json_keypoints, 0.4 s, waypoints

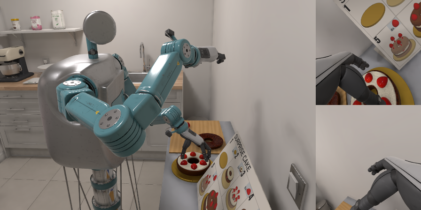R 455 -64 533, -5 86 -51, 97 16 18, 96, tips 15 -10 124, 21 103 125, 4 104 125. L 436 -2 88, 0 -5 -100, -99 10 0, 94, tips 15 7 124, 21 -100 126, 4 -103 125. Base. Camera 381 -948 716, -10 93 -37, 100 9 -4
{"right": {"points": [460.2, -167.4, 594.4, 398.3, -73.4, 523.0, 511.1, -55.3, 543.4], "thumb": [15.2, -9.8, 123.7], "index": [21.1, 102.8, 125.1], "middle": [4.1, 104.1, 125.3]}, "left": {"points": [436.6, 4.4, 207.5, 379.5, 4.0, 87.5, 493.0, -7.8, 87.8], "thumb": [15.2, 7.3, 124.0], "index": [20.9, -100.4, 125.9], "middle": [4.4, -103.4, 125.0]}, "base": [0.0, 0.0, 0.000]}

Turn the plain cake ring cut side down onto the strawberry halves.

{"right": {"points": [457.5, -167.6, 521.7, 419.4, -64.0, 459.8, 494.4, -51.4, 487.5], "thumb": [15.3, 10.0, 124.4], "index": [21.1, 83.1, 125.6], "middle": [4.1, 83.7, 125.3]}, "left": {"points": [448.8, 93.9, 204.7, 405.6, 94.0, 84.2, 492.5, 74.1, 86.1], "thumb": [15.3, -6.6, 124.3], "index": [20.9, -89.2, 125.4], "middle": [4.4, -90.2, 125.0]}}
